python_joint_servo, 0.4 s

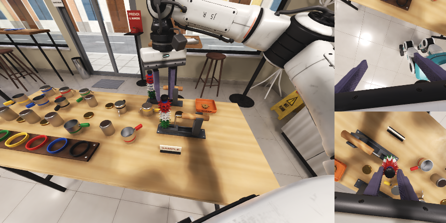R joints 111 28 -91 83 -73 101 -122, 491 -131 1061, 0 0 -100, 1 100 0, 37. L joints 21 141 12 102 -32 108 -163, 255 360 1240, 0 0 -100, 0 -100 0, 128. Torso joints 333. Base. Head -19 42. Camera 149 -27 1308, 70 -24 -67, -32 -95 0
right.servo_j([1.930, 0.485, -1.581, 1.453, -1.268, 1.758, -2.135])
right.gripper.move(0.037)
left.servo_j([0.358, 2.460, 0.203, 1.780, -0.561, 1.876, -2.838])
left.gripper.move(0.128)
torso.move(0.333)
base.move(0.000, 0.000, 0.000)
head.move(-0.328, 0.740)

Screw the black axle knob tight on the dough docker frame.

right.servo_j([1.929, 0.484, -1.581, 1.449, -1.268, 1.760, -2.316])
right.gripper.move(0.000)
